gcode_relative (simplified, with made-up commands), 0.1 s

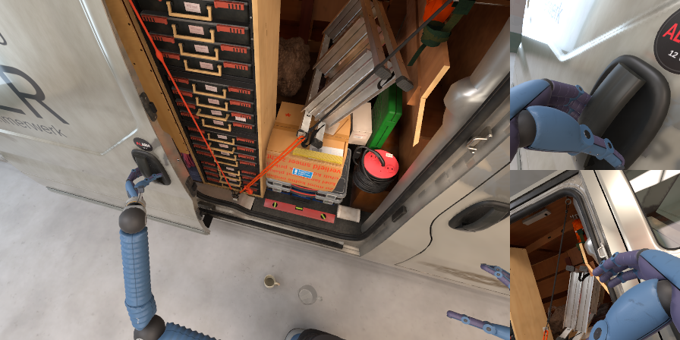R 424 -100 1379, 48 87 -14, 79 -36 49, 116, tips 15 -27 139, 23 111 142, 6 111 142, -11 112 137. L 607 915 1189, 90 -15 -42, -16 -99 1, 54, tips 15 -15 146, 26 -86 144, 8 -81 146, -10 -99 137. Camera 222 346 2085, 48 17 -86, 28 -96 -4

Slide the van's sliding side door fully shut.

T1 G91 G1 X-0.2 Y-0.8 Z0.0
T2 G91 G1 X0.3 Y-10.3 Z0.4 A0.0 B0.0 C0.0 S19.3
T2 M100 (thumb) 0.0 -1.4 -0.4
T2 M100 (index) -0.4 0.8 -1.0
T2 M100 (middle) -0.3 1.7 -1.2
T2 M100 (ring) 0.0 -1.7 -0.2
